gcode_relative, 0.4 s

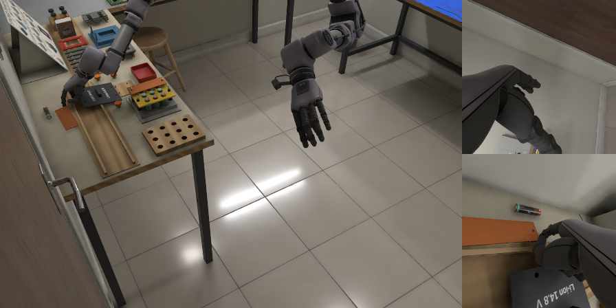R 255 -590 812, -1 5 -100, 17 -98 -5, 0, tips 33 78 95, 27 111 121, 5 40 64, -11 38 59, -27 36 54. L 480 332 1080, 34 53 -78, -92 2 -39, 96, tips 15 12 123, 26 -105 124, 5 -106 125, -16 -106 122, -40 -102 103. Base. Camera 1303 416 1778, -68 -25 -69, -33 94 -2

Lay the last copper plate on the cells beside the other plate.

T1 G91 G1 X13.8 Y17.4 Z0.4 A-0.1 B0.0 C1.5 S0.0
